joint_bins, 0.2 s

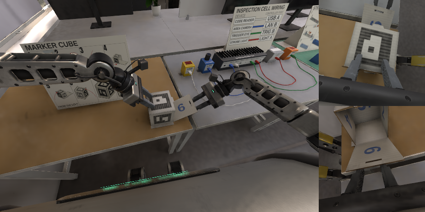R joints 15 57 -25 98 -74 74 -79, 382 -223 789, -2 77 -64, 100 3 0, 35. L joints 90 34 -103 113 -88 44 -13, 382 -18 868, 2 -57 -82, -100 -3 0, 43. Torso joints 350. Base. Head -9 55. Camera 111 -12 1212, 57 -9 -82, -16 -99 0

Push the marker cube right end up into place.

137 129 125 147 121 126 152 81 129 124 128 127 127 130 132 100 128 128 128 128 128 128
